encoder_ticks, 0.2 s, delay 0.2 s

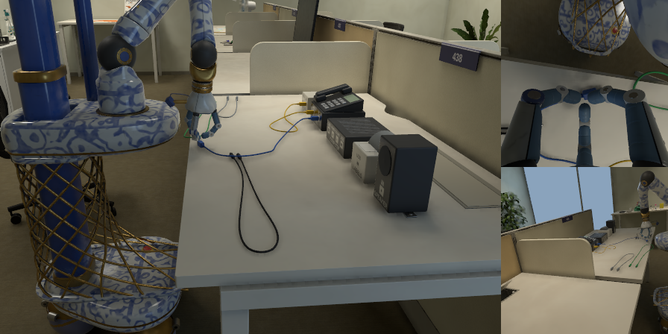R joints -34 42 -69 142 60 49 -154, 295 -100 782, -9 10 -99, 33 94 6, 12, tips 0 -14 132, 12 7 132, -12 7 132. Torso joints 456. Base. Camera 334 -1367 1195, 8 92 -37, 100 -9 0
1659,2522,1268,3658,2727,2602,301,12,0,-14,132,12,7,132,-12,7,132,456,0,0,2048

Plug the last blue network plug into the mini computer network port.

1660,2483,1340,3695,2742,2477,200,13,0,-14,132,12,7,133,-11,7,132,457,0,0,2048
